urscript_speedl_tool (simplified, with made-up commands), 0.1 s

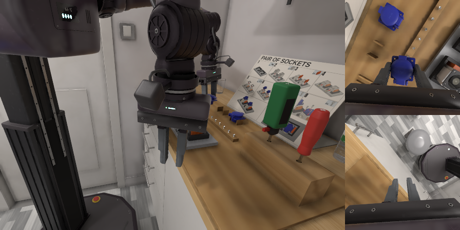R 9 201 258, 1 100 0, -97 1 26, 19. L 169 224 695, 13 99 -7, -72 5 -69, 50. Base. Camera 317, 2 41 91, 100 -5 0

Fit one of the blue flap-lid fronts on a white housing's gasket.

right: speedl(in_tool([0.000, 0.000, 0.000, 0.00, 0.00, 0.00]), a=5)
right: rq_move(212)
left: speedl(in_tool([-0.005, -0.161, 0.045, 0.12, 0.34, 1.24]), a=5)
left: rq_move(147)
set_base([0.000, 0.000, 0.00])
